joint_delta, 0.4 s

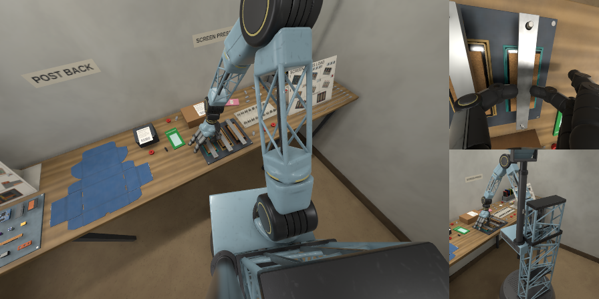R joints -5 33 15 123 11 26 -103, 544 223 34, -9 20 -97, -35 91 22, 20, tips 0 -23 157, 30 95 176, 0 21 161, -30 105 172. Torso joints 488. Base. Camera 9 194 805, 52 -7 -85, -14 -99 0

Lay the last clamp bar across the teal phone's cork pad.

R500504500501499495499506t500497500i500501500m500504500r500501500 B500500500
